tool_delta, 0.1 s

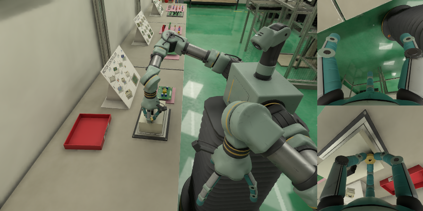R -33 713 813, 0 100 0, -94 0 -33, 20, tips 0 -18 145, 16 9 145, -16 9 145. L 183 512 310, 0 100 0, -7 0 100, 142, tips 0 82 147, 71 -41 147, -71 -41 147. Base. Camera 823, 1 61 79, 100 -1 0

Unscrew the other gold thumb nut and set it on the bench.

R500500499500500501501t500499500i501501500m499501500 L500500500500500500500 B500500500
